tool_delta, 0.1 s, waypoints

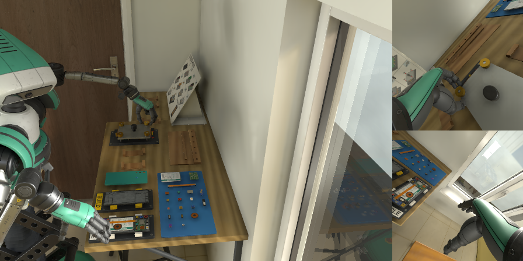R -283 732 724, 0 100 0, 99 0 13, 96, tips 15 -12 123, 21 106 124, 4 106 125, -13 107 122, -28 104 102. L -228 852 1621, 1 100 0, -99 1 16, 36, tips 14 -21 124, 24 -73 126, 6 -73 125, -10 -40 66, -21 -39 60. Base. Camera 1761, 1 48 88, 100 -3 0

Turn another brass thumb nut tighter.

R500500500500500500500 L502498502500500501492t501495500i500505500m500504500r500500500l500500500 B500500500
